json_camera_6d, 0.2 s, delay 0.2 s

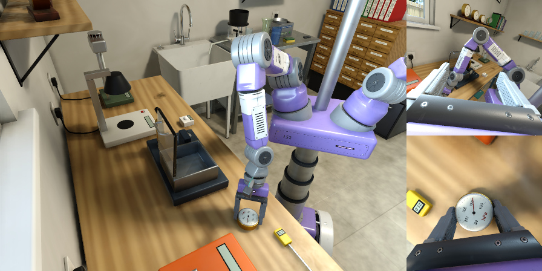R 149 271 826, -10 96 26, -97 -15 19, 70. L 485 -92 543, -90 -22 38, 43 -62 66, 94. Camera 739, 1 -79 -61
{"right": {"position": [0.149, 0.271, 0.826], "rotation": [-0.221, 0.232, -0.947, -0.970, -0.152, 0.190], "gripper": 0.070}, "left": {"position": [0.485, -0.092, 0.543], "rotation": [-0.094, -0.754, -0.650, 0.432, -0.619, 0.656], "gripper": 0.094}}

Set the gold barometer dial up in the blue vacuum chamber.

{"right": {"position": [0.141, 0.246, 0.817], "rotation": [-0.255, 0.227, -0.940, -0.960, -0.174, 0.218], "gripper": 0.064}, "left": {"position": [0.485, -0.093, 0.543], "rotation": [-0.094, -0.754, -0.650, 0.432, -0.619, 0.656], "gripper": 0.094}}
